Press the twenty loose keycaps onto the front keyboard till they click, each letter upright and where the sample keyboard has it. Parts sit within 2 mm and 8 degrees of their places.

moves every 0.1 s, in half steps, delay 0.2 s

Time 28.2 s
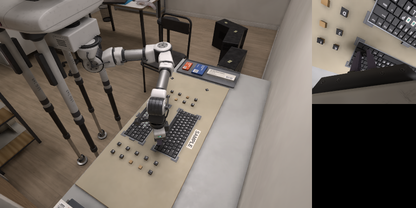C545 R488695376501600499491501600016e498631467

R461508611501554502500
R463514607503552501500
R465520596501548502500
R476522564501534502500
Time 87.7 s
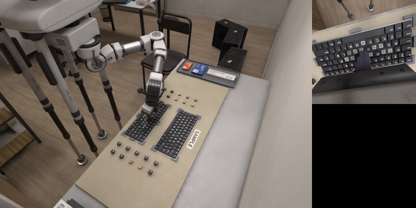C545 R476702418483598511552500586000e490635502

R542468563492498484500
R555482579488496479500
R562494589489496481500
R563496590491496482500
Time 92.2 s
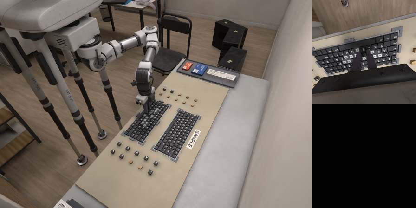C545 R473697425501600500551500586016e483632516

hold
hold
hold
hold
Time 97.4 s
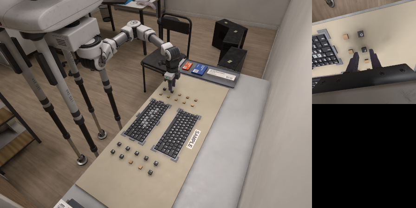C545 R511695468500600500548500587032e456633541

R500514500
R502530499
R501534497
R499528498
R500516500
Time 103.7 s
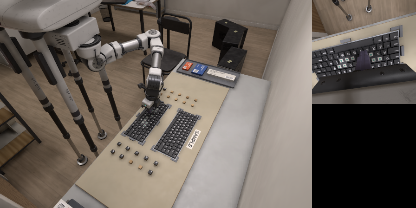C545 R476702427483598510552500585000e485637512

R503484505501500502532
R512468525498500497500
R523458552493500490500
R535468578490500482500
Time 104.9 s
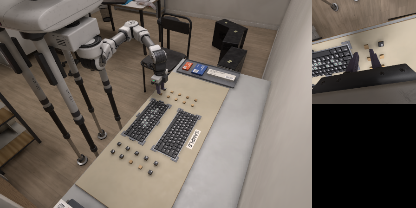C545 R495694464501600500552500585032e452634544

R516502535
R508502516
hold
R500500500
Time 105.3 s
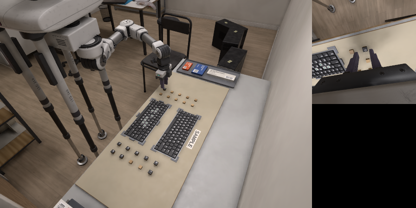C545 R500695475500600500552500585032e444633547

hold
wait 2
R500516500
R500530500
R500534500e501524502
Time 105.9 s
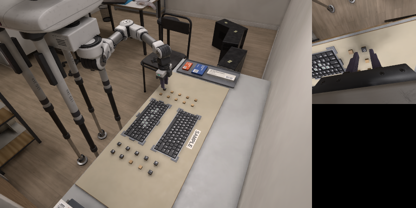C545 R500695475501600500552500585032e444633548

R500526500
R500516500
R500506500
R500502500
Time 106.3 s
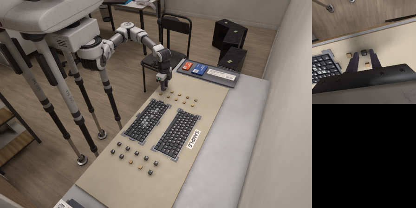C545 R500701475500600500552500585032e444637548

hold
R500502500498500501483
hold
R500500500
hold
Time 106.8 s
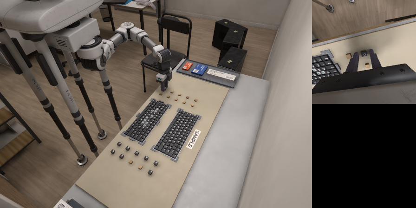C545 R500701475500600500552500585032e444638548

hold
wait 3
R500488500
R498474497
R491468480
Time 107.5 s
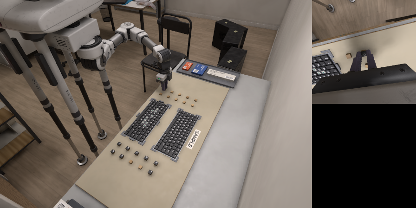C545 R500701475500600499552500585016e444638548

R482474455
R471482425
R461488403
R456494392e581502453
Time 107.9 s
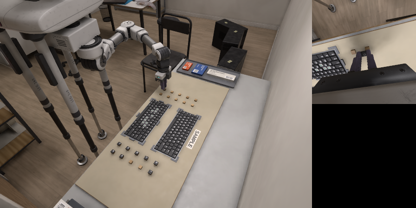C545 R498696471500600499552500585016e446635547

R455498390
R455502390500500500500
R455502390
R458500391
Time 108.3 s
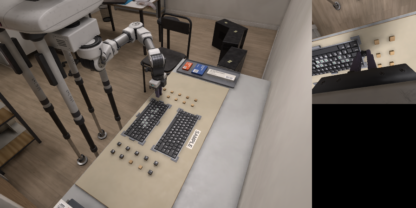C545 R491694453500600500552500585016e462634537

R458500391
R456502392
R456508392e573508386
R462514400e560516392
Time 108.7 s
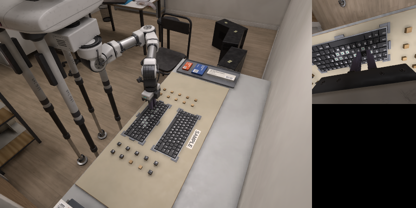C545 R481695428501600500552500585016e480633519

R468520416
R479520447
R489518473
R497510492
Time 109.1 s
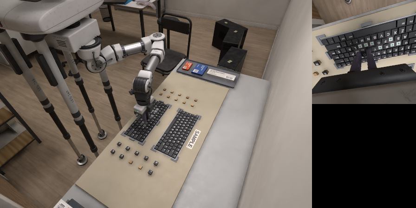C545 R472697408500600500552500585016e493635497

hold
hold
R500500500
hold
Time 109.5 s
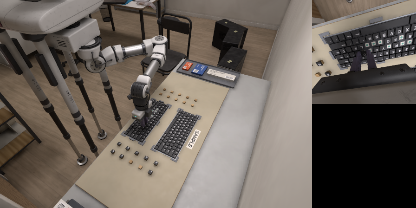C545 R471700404500600500552500585016e494636493

hold
R500506500500498500500
R500510500
R500510500
R500506500
R500504500
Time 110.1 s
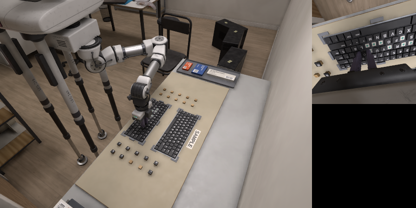C545 R471701404500600500551500586016e494637493

R500502500500500500505
hold
hold
hold
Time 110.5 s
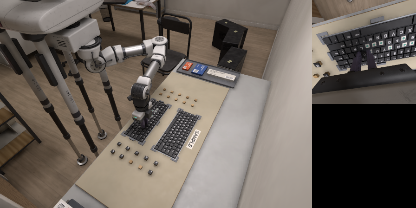C545 R471702404501600500551500586016e494637493

hold
hold
R493492504507500514500
R488482511515500526478
R491484508512500521500
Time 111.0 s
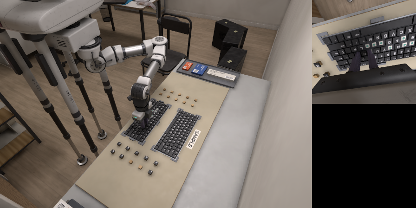C545 R470702404500600500551500586021e494637493

R495492503506500508500
hold
R500500500
hold
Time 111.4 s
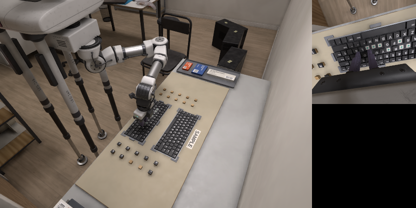C545 R469699406488599507551500586017e495637491

R500502500
R500508500504500507500
R500514500506500513500
R500522500505500511500
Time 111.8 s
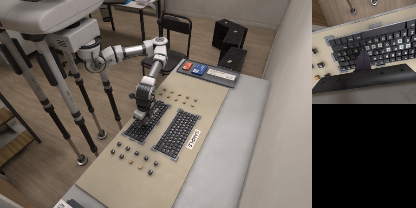C545 R469699406488599507551500586000e495637491

R500526500
R500524500
R500526500
R500526500
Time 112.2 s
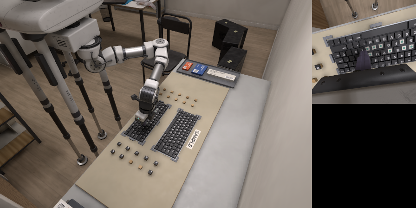C545 R469702406482598510551500586000e495639490

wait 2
R500504500
R501484497500500500532
R505468479498500497500
R513458458496500491500
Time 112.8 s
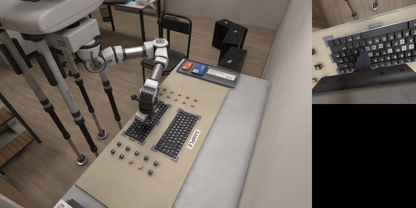C545 R469702406482598510551500586000e495639490

R521468431494500487500
R528482409492502484500
R530494398488502482500
R529498396488502482500
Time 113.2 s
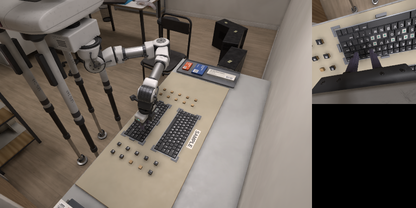C545 R472695395489599507551500586032e497635483

R530500398491502487500
R532500397494502492500
R533500396
R531500399
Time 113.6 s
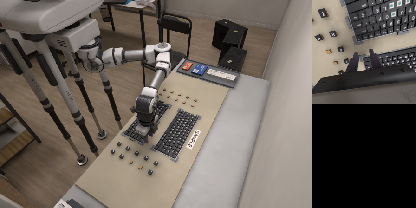C545 R477694377498600501553500585032e499633466

R527502412
R521502428
R515502451
R509502470
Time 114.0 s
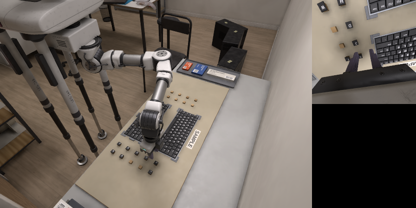C545 R483694355500600500553500585032e497633447

R505502487499502498500
hold
R500500500
hold
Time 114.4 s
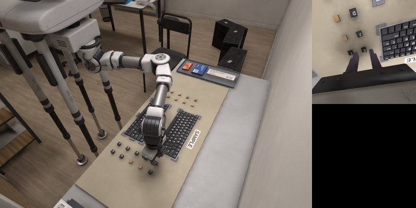C545 R484695350500600500554500584032e495633441

R500502500
R500516500
R500530500500498500500
R500534500
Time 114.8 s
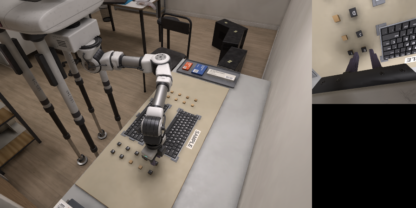C545 R484695349500600500554500584032e495633441

R499528498
R499516498
R500506500
hold
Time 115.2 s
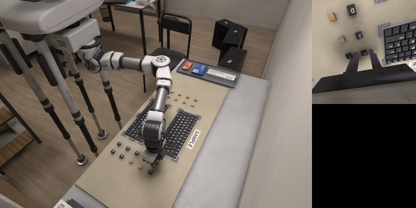C545 R484701349500600500553500585032e495636440

R500502500500500500483
hold
R500500500
hold
hold
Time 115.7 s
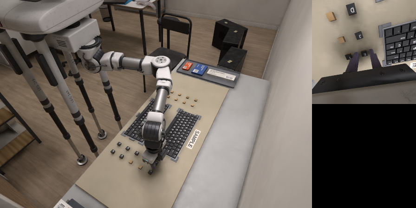C545 R484702349500600500553500585032e495637440

hold
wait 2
R500488500
R499474506
R498468530e507492529
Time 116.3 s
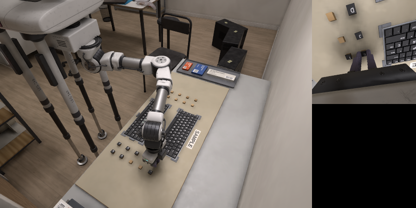C545 R484701349500600500553500585016e495637440

R499474559
R500484589
R500490608
R500494618
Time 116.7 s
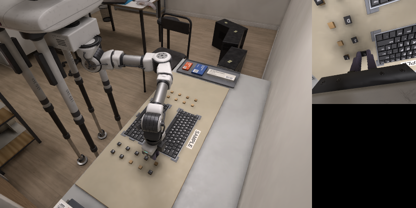C545 R484696357501600500553500585016e497635446

R498498619
R498500619501498502500
R500500618
R500500618
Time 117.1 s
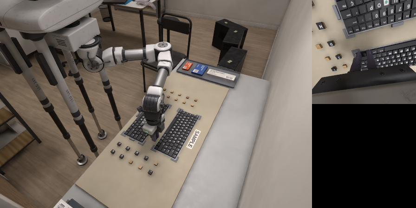C545 R485695378501600499553500585016e498633469

R498502619
R498504619e457508618
R500508618
R500514611
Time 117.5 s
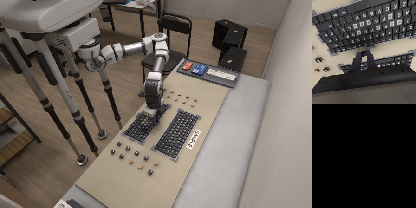C545 R485695405500600499552500585016e494633493

R499520599
R499520566
R499518534
hold
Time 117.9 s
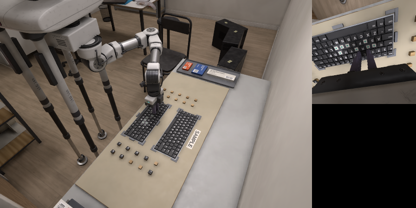C545 R486698426500600499552500585016e483635516

R502504503
hold
hold
hold
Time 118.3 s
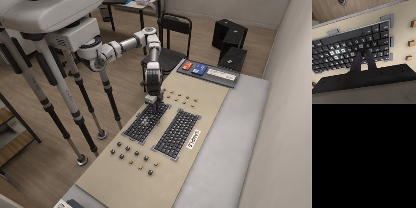C545 R486700429500600500552500585016e480635520

R500504500500498500500
R500508500
R500510500
R500508500
R500506500
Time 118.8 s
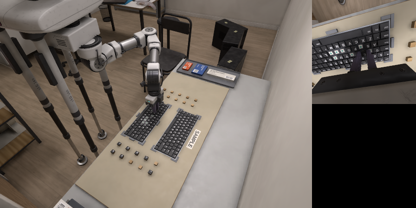C545 R486701429500600500551500586016e480636520

R500502500500500500505
hold
hold
hold
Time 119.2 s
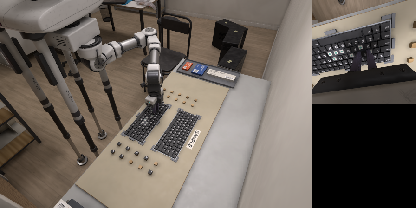C545 R486702429500600500551500586019e480636520

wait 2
R491492504509500513500
R486482507514500524478
R489484505512500521500
hold
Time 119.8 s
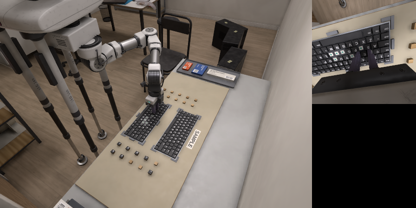C545 R485701429495600503551500586021e480636519

hold
hold
R500500500
R500500500501500502500
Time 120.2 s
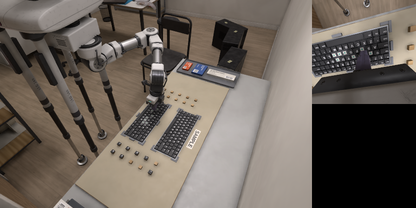C545 R484699430488599507551500586000e482635517

R500506500504500507500
R500514500508500512500
R500524500
R500528500
R500524500
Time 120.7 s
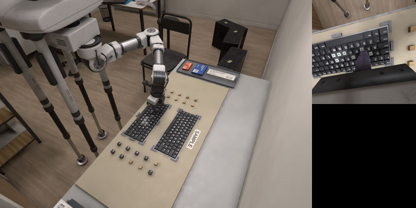C545 R484700430484598510551500586000e483635515

R500526500501500502500
hold
hold
R500504500
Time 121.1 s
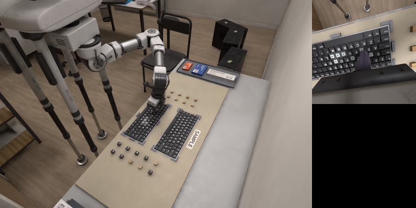C545 R484702430483598511551500586000e484636514

R501484497500500500532
R498468479499500498500
R495458457497500495500
R497468427494502492500
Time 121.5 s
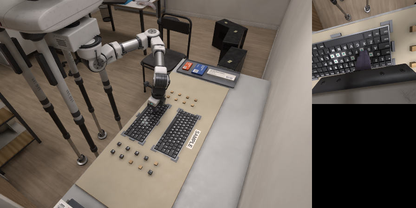C545 R484701430482598511551500586000e484635514

R497482406493502490500
R496492394492502488500
R496496394491502487500
R496500394491502487500
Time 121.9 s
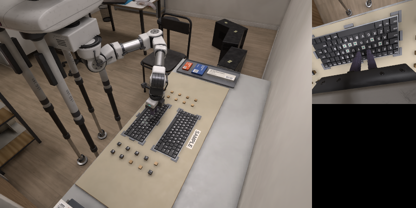C545 R483695417487599508552500585024e490632503

R496502394492502488500e527504400
R495502392493502490500e522508401
R495500392494502492500
R496498394
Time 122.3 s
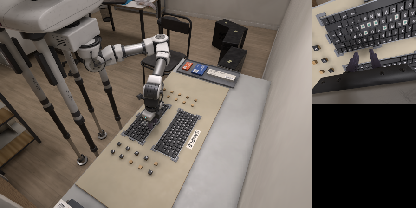C545 R481694395496600503553500585032e496632484

R496500394498500497500
R496500394
R495500392499502498500
R498500393
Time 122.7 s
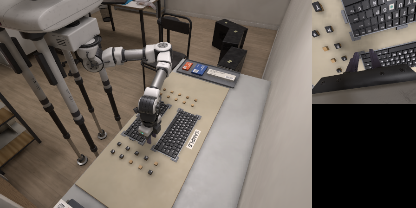C545 R480694373500600501554500584032e499632463

R497500396
R498502407498502501500
R498502425
R500504450
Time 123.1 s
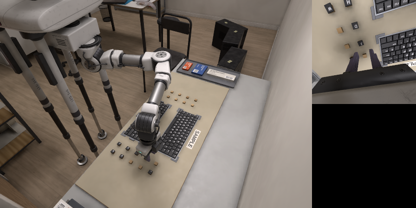C545 R479694351500600501554499584032e495632441

R499502469
R498502487
R499500496499500498500
hold
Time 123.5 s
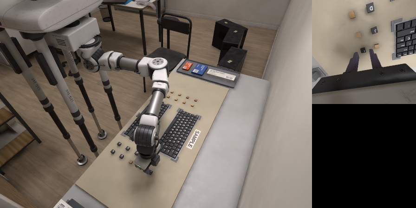C545 R478695340499600500555500583032e492633430

hold
R501516502500502500500
R501530502
R500536500
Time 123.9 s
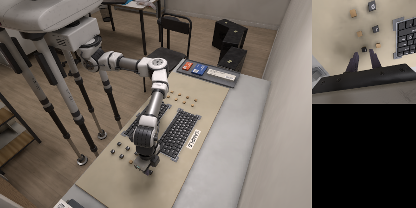C545 R478695339500600500555500583032e492633430

R502528499
R500516500
hold
R500502500
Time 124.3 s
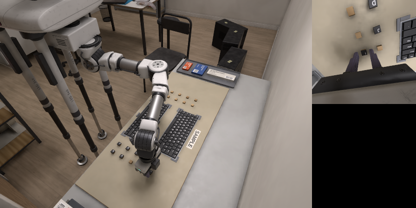C545 R478700339500600500556500583032e492636430

R500502500500500500483
hold
hold
hold
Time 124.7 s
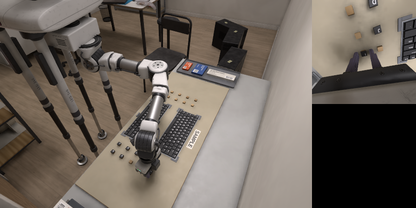C545 R478702339500600500556500583032e492636430

hold
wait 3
R500486500
R501472504
R497468528
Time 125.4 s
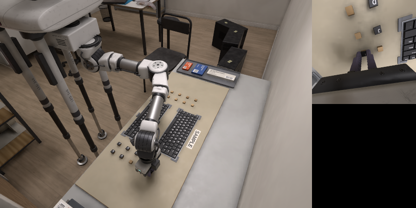C545 R478702339500600500556500583016e492636430

R494472559
R492482592500498500500
R491488612e526496608
R489496620501496502500
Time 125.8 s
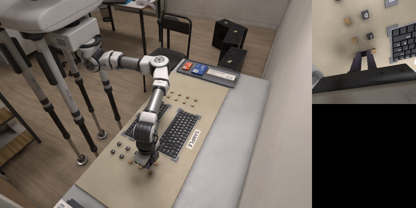C545 R477696347500600500556500583016e494633435

R489498623
R489500623
R489500623500498500500
R488504622500496500500
